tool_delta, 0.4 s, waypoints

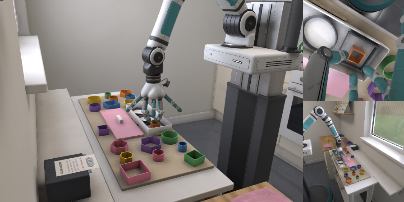R 18 422 992, 3 100 1, -4 1 -100, 41, tips 0 -29 147, 112 -37 130, 17 23 147, -17 23 146, -111 -36 131. Base. Camera 496, 1 34 94, 100 -2 0

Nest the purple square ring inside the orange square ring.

R420522478499499556501t500500500i501500500m501501500r500500500l497499498 B500500500
